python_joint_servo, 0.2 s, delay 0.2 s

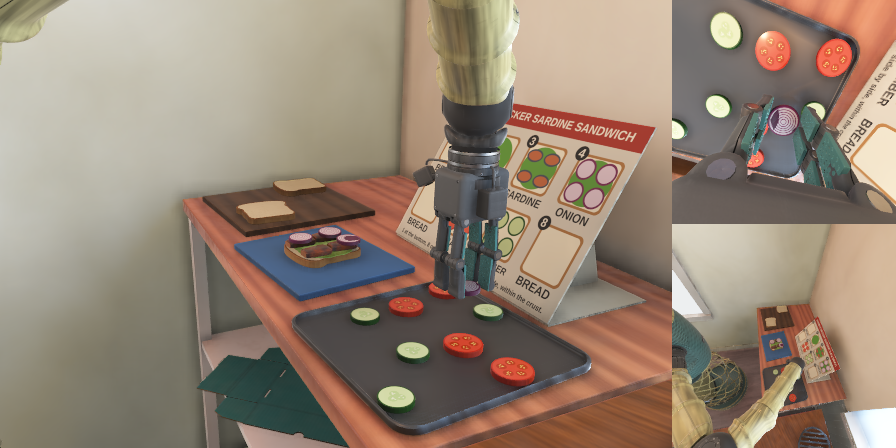R joints 141 56 18 109 -71 -58 -48, 661 -467 77, 0 0 -100, 98 -21 0, 39. Torso joints 672. Base. Camera 40 -897 394, 64 70 -32, 74 -67 0
arm.servo_j([2.460, 0.980, 0.310, 1.905, -1.238, -1.020, -0.830])
arm.gripper.move(0.039)
torso.move(0.672)
base.move(0.000, 0.000, 0.000)

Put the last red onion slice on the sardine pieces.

arm.servo_j([2.410, 0.852, 0.387, 1.995, -1.216, -0.955, -0.635])
arm.gripper.move(0.038)
